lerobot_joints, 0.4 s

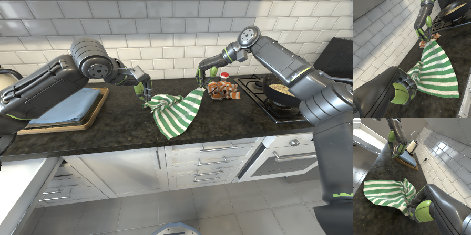R joints 98 36 -78 60 117 -73 -43, 610 -169 1090, 7 13 -99, 38 91 15, 0, tips 16 40 124, 21 50 126, 4 53 127, -12 47 122, -27 49 109. L joints 90 37 -66 107 69 -78 39, 516 72 1089, 12 -7 -99, -86 49 -14, 0, tips 15 -46 122, 21 -56 126, 4 -48 124, -13 -51 122, -28 -53 109. Torso joints 382. Base. Head -5 42. Camera 107 -8 1357, 74 -6 -67, -9 -100 0
{"right_j1.pos": 97.8, "right_j2.pos": 36.4, "right_j3.pos": -77.6, "right_j4.pos": 60.4, "right_j5.pos": 116.8, "right_j6.pos": -73.2, "right_j7.pos": -43.2, "right_grip.pos": 0, "right_thumb_x.pos": 15.5, "right_thumb_y.pos": 40.3, "right_thumb_z.pos": 124.2, "right_index_x.pos": 20.9, "right_index_y.pos": 50.2, "right_index_z.pos": 125.6, "right_middle_x.pos": 4.4, "right_middle_y.pos": 52.7, "right_middle_z.pos": 126.6, "right_ring_x.pos": -12.5, "right_ring_y.pos": 46.7, "right_ring_z.pos": 122.0, "right_little_x.pos": -27.1, "right_little_y.pos": 49.1, "right_little_z.pos": 108.8, "left_j1.pos": 90.4, "left_j2.pos": 37.4, "left_j3.pos": -65.6, "left_j4.pos": 107.2, "left_j5.pos": 69.2, "left_j6.pos": -78.3, "left_j7.pos": 38.9, "left_grip.pos": 0, "left_thumb_x.pos": 15.2, "left_thumb_y.pos": -45.9, "left_thumb_z.pos": 121.8, "left_index_x.pos": 21.4, "left_index_y.pos": -55.8, "left_index_z.pos": 125.6, "left_middle_x.pos": 3.6, "left_middle_y.pos": -48.0, "left_middle_z.pos": 124.4, "left_ring_x.pos": -12.6, "left_ring_y.pos": -50.7, "left_ring_z.pos": 121.9, "left_little_x.pos": -28.0, "left_little_y.pos": -53.0, "left_little_z.pos": 109.5, "t1.pos": 381.6, "forward.pos": 0.0, "left.pos": 0.0, "turn_left.pos": 0.0, "pan.pos": -5.0, "tilt.pos": 42.0}

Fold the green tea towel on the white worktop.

{"right_j1.pos": 97.4, "right_j2.pos": 36.6, "right_j3.pos": -77.5, "right_j4.pos": 60.8, "right_j5.pos": 116.7, "right_j6.pos": -72.9, "right_j7.pos": -43.3, "right_grip.pos": 1, "right_thumb_x.pos": 19.5, "right_thumb_y.pos": 74.1, "right_thumb_z.pos": 105.9, "right_index_x.pos": 18.8, "right_index_y.pos": 29.0, "right_index_z.pos": 115.9, "right_middle_x.pos": 4.9, "right_middle_y.pos": 40.8, "right_middle_z.pos": 120.4, "right_ring_x.pos": -12.4, "right_ring_y.pos": 46.5, "right_ring_z.pos": 121.9, "right_little_x.pos": -27.9, "right_little_y.pos": 49.9, "right_little_z.pos": 108.7, "left_j1.pos": 90.0, "left_j2.pos": 36.4, "left_j3.pos": -66.2, "left_j4.pos": 107.4, "left_j5.pos": 68.3, "left_j6.pos": -78.3, "left_j7.pos": 39.7, "left_grip.pos": 1, "left_thumb_x.pos": 14.2, "left_thumb_y.pos": -36.4, "left_thumb_z.pos": 123.3, "left_index_x.pos": 21.8, "left_index_y.pos": -60.3, "left_index_z.pos": 126.1, "left_middle_x.pos": 2.6, "left_middle_y.pos": -56.0, "left_middle_z.pos": 125.9, "left_ring_x.pos": -12.6, "left_ring_y.pos": -56.2, "left_ring_z.pos": 121.9, "left_little_x.pos": -28.6, "left_little_y.pos": -58.0, "left_little_z.pos": 110.0, "t1.pos": 381.6, "forward.pos": 0.0, "left.pos": -0.1, "turn_left.pos": 0.0, "pan.pos": -5.2, "tilt.pos": 42.1}
